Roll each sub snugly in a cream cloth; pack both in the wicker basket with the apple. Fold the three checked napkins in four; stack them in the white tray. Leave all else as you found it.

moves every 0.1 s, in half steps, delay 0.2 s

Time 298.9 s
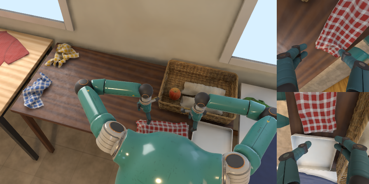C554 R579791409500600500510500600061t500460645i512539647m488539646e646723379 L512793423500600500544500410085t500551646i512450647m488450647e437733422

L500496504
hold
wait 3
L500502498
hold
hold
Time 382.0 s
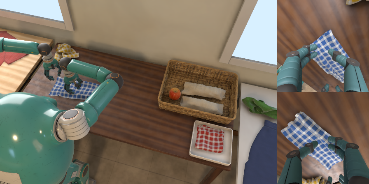C554 R404798470500600500420500440026t500478645i512521646m488521647e472737436 L369799497500600500580500560029t500523645i512477647m488478647e300718477

R455504509500534500500 L504504513500534500500
R455502511501534502500 L506502513500534500500
R453504512501536502500 L508504512500534500500
R453506512500536500500 L510506512500534500500
R453508512502534499500 L507508510500534500500
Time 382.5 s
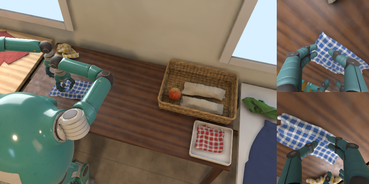C554 R392798472500600500406500465026t500478645i512521646m488521647e460739440 L369799501500600500594500535029t500523645i512477647m488478647e302718477

R453510512502534499500 L509510510500534500500
R451514510500534500500 L511512507502536499500
R451516512501534502500 L511512507502536499500
R451516512502534501500 L511514507500534500500
R453518512500532500500 L510516505500532500500
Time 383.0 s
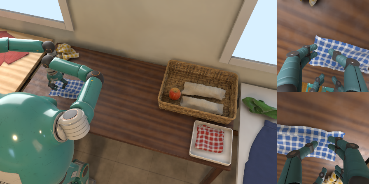C554 R378801475500600500400500501026t500478645i512521646m488521647e447741442 L372801503500600500600500499029t500523645i512477647m488478647e306720478

R462516511500526500500 L509514502500526500500
R473512508500520500500 L506510500500520500500
R487506504
hold
R500500500502500501500
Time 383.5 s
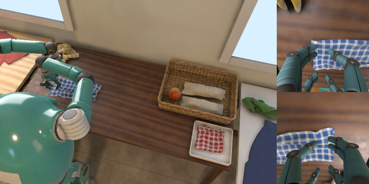C554 R368805478500600499403500525026t500478645i512521646m488521647e434743442 L375805504500600500597500475029t500523645i512477647m488478647e309723479

hold
R500500500500500500500
R500500500
R500502500t500495500i500505500m500504500 L500502500t500504500i500497500m500496500
R499508498m500505500 L498508501
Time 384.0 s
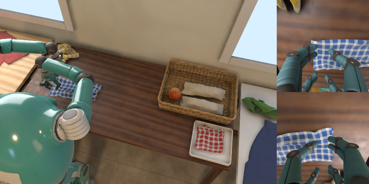C554 R368805478500600500403500525026t500478645i512521646m488521647e434744442 L375805504500600500597500475029t500523645i512477647m488478647e309723479

R499514498500498500500 L497518497i500497500
R497520497500496500500 L494526495500498500500
R497526497500496500500 L494530495500496500500
R497528497500496500500 L498528499500494500500
R499526498 L498526499
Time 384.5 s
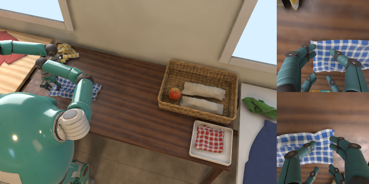C554 R368808477500600500403500523035t500473645i512526646m488526647e434745442 L374809504500600500597500476036t500527646i512475647m488474647e309725478

R499522498 L500524500
R498520501 L500522500
R498518501 L500518500
R500514500 L500514500
R502510499 L500510500
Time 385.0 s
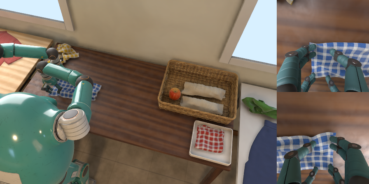C554 R367814477500600500402500522035t500473645i512526646m488526647e432748440 L373815503500600500598500478036t500527646i512474647m488474647e310729478

R500508500 L500506500
R500504500 Li500499500
hold
hold
Rt500505500i500496500m500495500 Lt500495500i500505500m500505500
hold
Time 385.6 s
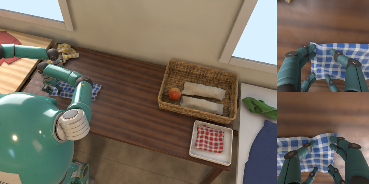C554 R367816477500600500402500522035t500473645i512525646m488526646e432749440 L373817504500600500598500478036t500527645i512474646m488474647e310730478

Lt500495500m500505500
Rt500504500i500496500m500496500 Lt500495500i500505500m500505500
Rt500504500i500496500m500496500 Lt500495500i500505500m500505500
Rt500504500m500496500 Lt500495500m500505500
Rt500504500i500496500m500496500 Lt500495500i500504500m500505500
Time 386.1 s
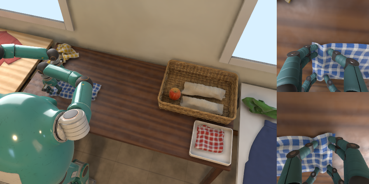C554 R367816477500600500402500522025t500479645i512521646m488521646e432749440 L373817504500600500598500478025t500521645i512480646m488479646e310730478

Rt500504500m500496500 Lt500495500i500504500m500505500
Rt500504500i500496500m500496500 Lt500495500i500504500m500505500
Rt500504500m500496500 Lt500495500i500505500m500505500
Rt500504500i500496500m500496500 Lt500495500i500505500m500505500
Rt500504500m500496500 Lt500495500i500505500m500505500
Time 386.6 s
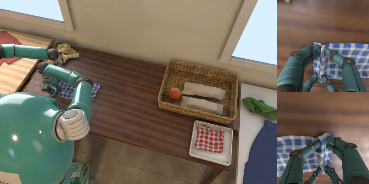C554 R367816477500600500402500522015t500484645i512517646m488516646e432749440 L374817504500600500598500478013t500515645i512485646m488485646e310730478

Rt500504500i500497500m500496500 Lt500495500i500505500m500505500
Rt500504500i500497500m500496500 Lt500495500i500505500m500505500
Rt500504500i500497500m500496500 Lt500495500i500505500m500505500
Rt500505500i500496500m500496500 Lt500499500i500506500m500506500
Rt500505500m500496500 Li500507499m500507499
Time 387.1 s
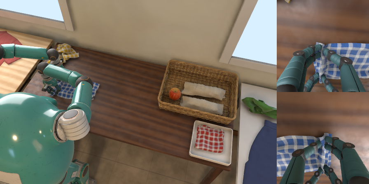C554 R368816477500600500402500522004t500490645i512512646m488511646e432749440 L374817504500600500598500478001t500509646i512490647m488491647e310730478

Rt500505500i500496500m500495500 Li500507499m500505499
Rt500501499i500496500m500495500 Li500508499m500502499
Rt500500499i500495500m500494500 Lt500494498i500504498m500504498
Ri500494500m500493499 Lt500491496i500506497m500507497
Ri500494499m500493499 Lt500490496i500506497m500508497
Ri500494499m500499499 Lt500490496i500507497
Ri500493499
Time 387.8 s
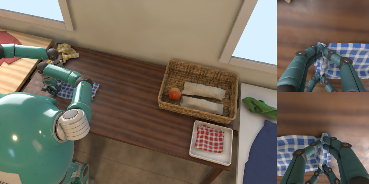C554 R367816477500600500402500522000t500489646i512508647m488505648e432749440 L373817504500600500598500478000t500510646i512494648m488493647e310730478

Ri500498499m500497499
Rt500507497i500496498m500493498
Rt500509496i500495497m500491497
Ri500494497
Rt500509496
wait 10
R502506499
hold
hold
hold
hold
hold
hold
R502504499 L500504500
R502500499 L500500500
R500496500 L500494500e501488502
R501490502e504488505 L500488500
R500484500 L500482500
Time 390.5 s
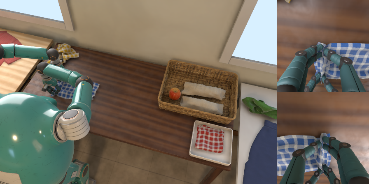C554 R367816477500600500402500522000t500489646i512506647m488505647e432749440 L374817503500600500598500478000t500510646i512494648m488493647e310730478

R502482499 L500480500
R502480499 L504478499
R506478498 L506476498
R508474498 L508474498
R510470497 L510472497
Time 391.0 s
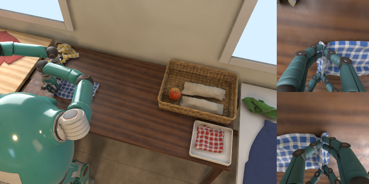C554 R368812477500600500402500522000t500489646i512506647m488504647e433747441 L374812503500600500598500478000t500509646i512494647m488494647e309726478

R510474497 L510476497
R508482498 L508482498
R504490499 L504490499
R502496499
hold
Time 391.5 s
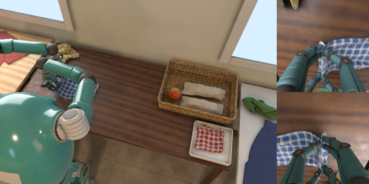C554 R370806476500600500402500522000t500489646i512506647m488504647e437744442 L376806503500600500598500478000t500509646i512494647m488494647e310723479

hold
R500502500
hold
R500502500
R500502500
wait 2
R506488498500498500500 L506488498
R513470496 L513470496500498500500
R521450494500498500500 L521450494
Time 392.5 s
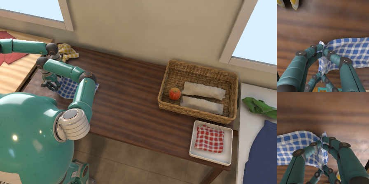C554 R370805476500600500402500522000t500489646i512506647m488504647e437744442 L376805503500600500598500478000t500509646i512494647m488494647e310722479

R527440492500496500500 L527442492500496500500
R533436490 L529436491500496500500
R535436490500496500500 L530436489500496500500
R535436490 L530436489500496500500
R536438487498496499500 L530436489500496500500
